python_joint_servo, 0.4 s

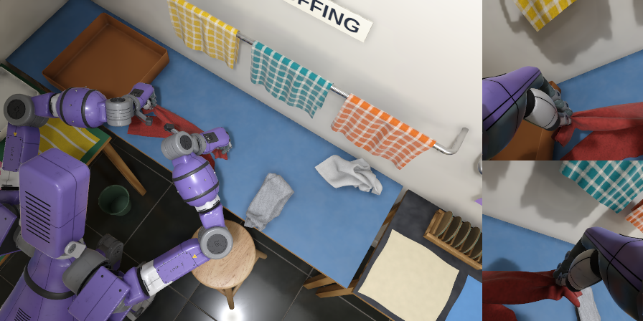R joints 129 31 -62 95 45 -110 69, 644 -159 961, 13 -6 -99, 90 -42 14, 0, tips 13 42 124, 21 47 125, 5 49 126, -13 47 122. L joints 153 32 -93 97 66 -92 82, 635 116 962, 14 5 -99, -93 -34 -14, 0, tips 15 -40 125, 22 -50 126, 8 -50 125, -12 -47 121. Torso joints 217. Base. Camera 270 -488 2126, 30 19 -93, 57 -82 1
right.servo_j([2.260, 0.549, -1.081, 1.662, 0.780, -1.912, 1.206])
right.gripper.move(0.000)
right.move_thumb(0.013, 0.042, 0.124)
right.move_index(0.021, 0.047, 0.125)
right.move_middle(0.005, 0.049, 0.126)
right.move_ring(-0.013, 0.047, 0.122)
left.servo_j([2.663, 0.554, -1.632, 1.686, 1.151, -1.600, 1.438])
left.gripper.move(0.000)
left.move_thumb(0.015, -0.040, 0.125)
left.move_index(0.022, -0.050, 0.126)
left.move_middle(0.008, -0.050, 0.125)
left.move_ring(-0.012, -0.047, 0.121)
torso.move(0.217)
base.move(0.000, 0.000, 0.000)

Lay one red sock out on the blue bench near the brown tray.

right.servo_j([2.260, 0.548, -1.082, 1.657, 0.778, -1.909, 1.204])
right.move_thumb(0.020, 0.078, 0.104)
right.move_index(0.018, 0.025, 0.113)
right.move_middle(0.005, 0.036, 0.119)
left.servo_j([2.661, 0.552, -1.632, 1.681, 1.151, -1.598, 1.436])
left.move_thumb(0.020, -0.078, 0.103)
left.move_index(0.019, -0.027, 0.114)
left.move_middle(0.005, -0.039, 0.119)
base.move(0.013, 0.021, 0.000)
